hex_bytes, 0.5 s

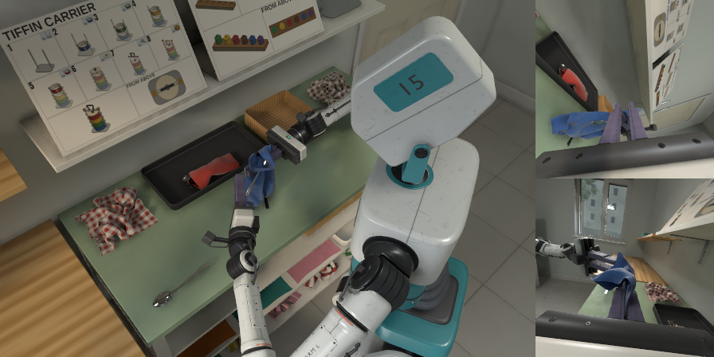R -47 972 918, -75 11 -65, -66 0 75, 3. L -73 946 851, -7 -4 100, 17 -98 -3, 15. Base. Camera 1942, 0 74 67, 100 0 0

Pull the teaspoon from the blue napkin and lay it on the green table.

800800800800800800F9480B7677C1748673BD4DB8800800800
